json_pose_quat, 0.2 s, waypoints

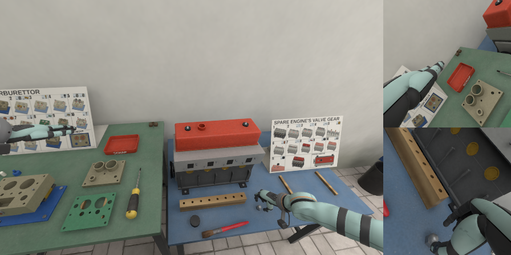R 367 -360 746, 0 1 -100, 94 34 0, 19, tips 13 17 104, 13 62 105, 5 36 62. L 437 324 1107, -1 1 -100, -98 21 1, 25, tips 46 -87 63, 22 -120 81, 4 -129 86. Base. Head -7 34. Camera 128 -11 1414, 77 -11 -63, -13 -99 1
{"right": {"position": [0.367, -0.360, 0.746], "rotation": [0.001, -0.573, -0.819, -0.003], "gripper": 0.019, "thumb": [0.013, 0.017, 0.104], "index": [0.013, 0.062, 0.105], "middle": [0.005, 0.036, 0.062]}, "left": {"position": [0.437, 0.324, 1.107], "rotation": [0.001, 0.628, -0.778, -0.004], "gripper": 0.025, "thumb": [0.046, -0.087, 0.063], "index": [0.022, -0.120, 0.081], "middle": [0.004, -0.129, 0.086]}, "base": [0.000, 0.000, 0.000], "head": [-0.127, 0.592]}

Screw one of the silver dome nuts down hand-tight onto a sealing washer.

{"right": {"position": [0.368, -0.362, 0.731], "rotation": [0.001, -0.573, -0.819, -0.001], "gripper": 0.020, "thumb": [0.013, 0.017, 0.105], "middle": [0.004, 0.036, 0.062]}, "left": {"gripper": 0.024, "thumb": [0.047, -0.087, 0.063]}}
